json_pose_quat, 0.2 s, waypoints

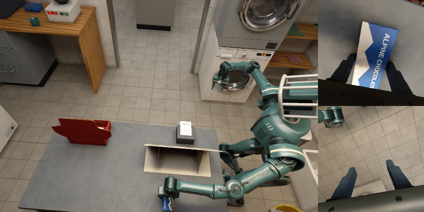R 374 -351 162, 0 0 -100, 100 -1 0, 60. L 590 460 12, 0 0 -100, 98 21 0, 62. Base. Camera 616 790 1194, 11 -63 -76, -97 -22 4
{"right": {"position": [0.374, -0.351, 0.162], "rotation": [0.001, -0.710, -0.704, -0.001], "gripper": 0.060}, "left": {"position": [0.590, 0.460, 0.012], "rotation": [0.000, -0.630, -0.777, 0.000], "gripper": 0.062}, "base": [0.000, 0.000, 0.000]}

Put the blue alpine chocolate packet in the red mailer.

{"left": {"rotation": [0.000, -0.630, -0.777, -0.001], "gripper": 0.044}}
